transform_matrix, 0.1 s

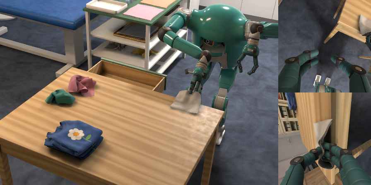R 709 62 821, 83 1 -56, -56 0 -83, 0, tips 0 -13 146, 12 2 147, -12 3 148. L 510 292 920, 42 0 -91, 30 -94 14, 30, tips 0 24 145, 12 -23 147, -12 -23 147. Base. Camera 2437 580 1978, -75 -36 -55, -45 89 2
right matrix: 0.007 -0.556 0.831 0.709 -1.000 0.001 0.010 0.062 -0.006 -0.831 -0.556 0.821; gripper: 0.000; thumb: 0.000 -0.013 0.146; index: 0.012 0.002 0.147; middle: -0.012 0.003 0.148
left matrix: 0.856 0.303 0.418 0.510 0.334 -0.942 -0.001 0.292 0.393 0.141 -0.909 0.920; gripper: 0.030; thumb: 0.000 0.024 0.145; index: 0.012 -0.023 0.147; middle: -0.012 -0.023 0.147
base: 0.000 0.000 0.000

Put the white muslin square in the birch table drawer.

right matrix: 0.059 -0.591 0.804 0.703 -0.998 -0.035 0.048 0.058 0.000 -0.806 -0.592 0.840; thumb: 0.000 0.005 0.138; index: 0.012 -0.012 0.140; middle: -0.012 -0.011 0.141
left matrix: 0.857 0.304 0.417 0.510 0.335 -0.942 -0.001 0.292 0.393 0.141 -0.909 0.919; thumb: 0.000 0.025 0.145
